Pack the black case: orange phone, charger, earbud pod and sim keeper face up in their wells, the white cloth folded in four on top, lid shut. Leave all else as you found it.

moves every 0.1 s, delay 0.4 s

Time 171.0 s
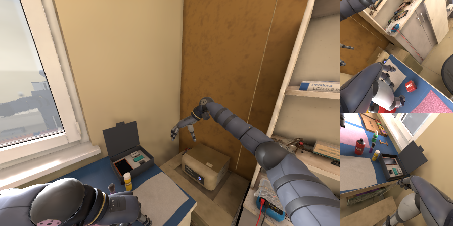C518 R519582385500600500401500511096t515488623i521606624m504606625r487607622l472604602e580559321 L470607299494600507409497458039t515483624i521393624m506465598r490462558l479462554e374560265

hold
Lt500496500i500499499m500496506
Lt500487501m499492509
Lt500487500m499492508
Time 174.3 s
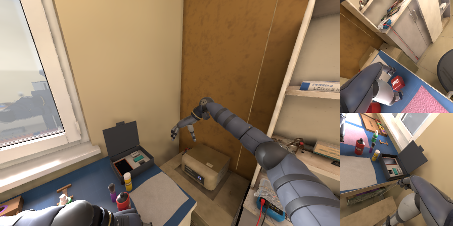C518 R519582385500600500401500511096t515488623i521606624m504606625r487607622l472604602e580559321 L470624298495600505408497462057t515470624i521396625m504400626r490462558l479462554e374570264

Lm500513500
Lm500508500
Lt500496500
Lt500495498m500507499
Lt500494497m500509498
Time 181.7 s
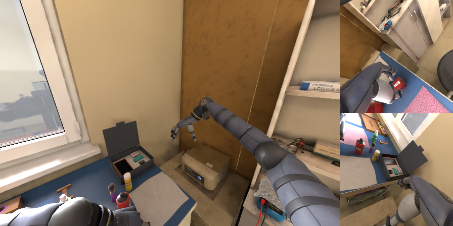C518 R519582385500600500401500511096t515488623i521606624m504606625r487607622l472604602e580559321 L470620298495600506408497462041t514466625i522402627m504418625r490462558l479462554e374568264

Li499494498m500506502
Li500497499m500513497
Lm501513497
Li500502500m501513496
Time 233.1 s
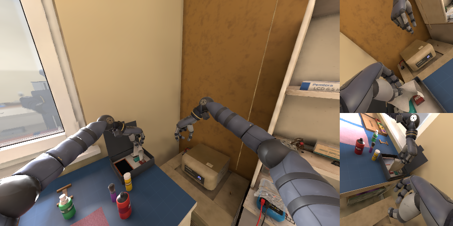C518 R519582385500600500401500511028t515520624i521578625m505548620r490538559l479537554e581556321 L456593390517598513425521437000t515464626i521449622m505450621r490462558l479462554e409565295

hold
hold
hold
hold
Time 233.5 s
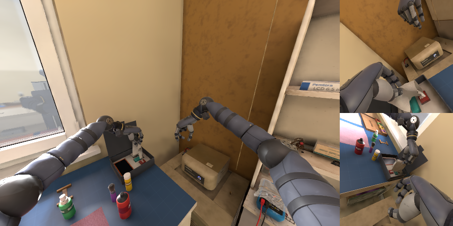C518 R519582385500600500401500511028t515520624i521578625m505548620r490538559l479537554e581556321 L454594393516597516429523433000t515464626i521450622m505450621r490462558l479462554e410565295

hold
hold
hold
hold
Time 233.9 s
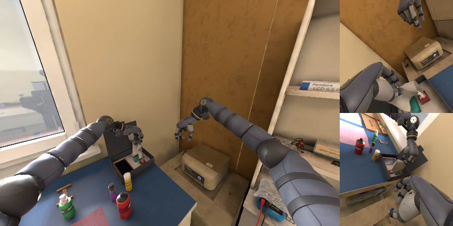C518 R519582385500600500401500511028t515520624i521578625m505548620r490538559l479537554e581556321 L454594392516597516429523434000t515464626i521449622m505450621r490462558l479462554e409565295

hold
hold
hold
L501513501
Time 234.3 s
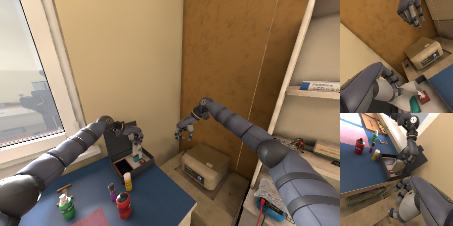C518 R519582385500600500401500511028t515520624i521578625m505548620r490538559l479537554e581556321 L454594392516597516429523434000t515464626i521449622m505450621r490462558l479462554e409565295

L501526501501500499500
L496532497502500498500
L488530490503500497500e478522486
L483526484503500496500e472521481
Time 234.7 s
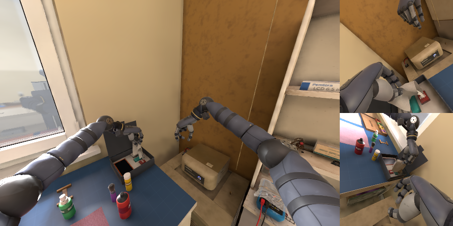C518 R519582385500600500401500511028t515520624i521578625m505548620r490538559l479537554e581556321 L454594392516597516429523434000t515464626i521450622m505450621r490462558l479462554e409565295

L481521482503500496500e472518479
L482517483502500497500e477517480
L483516484502500498500e480515482
L485514486502500498500
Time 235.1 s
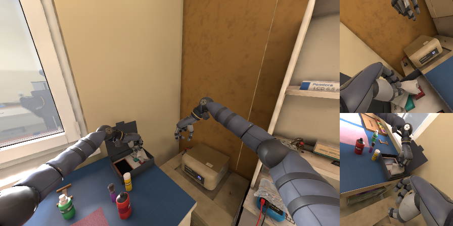C519 R519582385500600500401500511028t515520624i521578625m505548620r490538559l479537554e581556320 L452606391519597518429526434000t515464626i521449622m505450621r490462558l479462554e405574292

L487512488502500498500
L492507492
hold
hold
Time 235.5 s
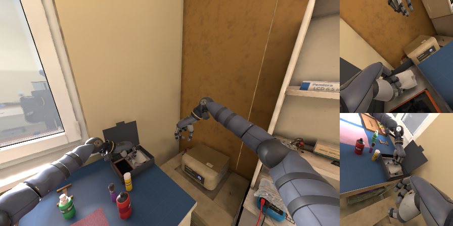C518 R519582385500600500401500511028t515520624i521578625m505548620r490538559l479537554e581556321 L445614384523595522431532435000t515464626i521449622m505450621r490462558l479462554e394581284

hold
hold
Lt500505499i500490503m499490505
Lt500509499i500492502m500491503
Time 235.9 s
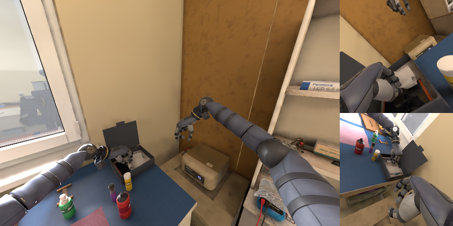C518 R519582385500600500401500511028t515520624i521578625m505548620r490538559l479537554e581556321 L441617380525594524431534436000t515464626i521450622m505450621r490462558l479462554e391584279

Li500493501m500492502
Li500493500m500492500
Li500492501m499491501
Li500491501m499492501
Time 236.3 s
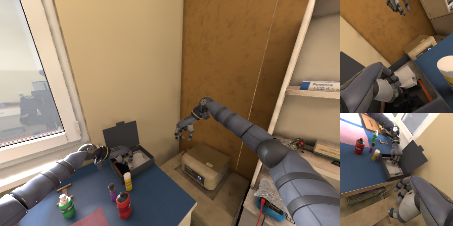C518 R519582385500600500401500511028t515520624i521578625m505548620r490538559l479537554e581556321 L441617380525594524431534436010t515468625i521443624m504443624r490462558l479462554e391584279

Lm500495501
hold
hold
hold
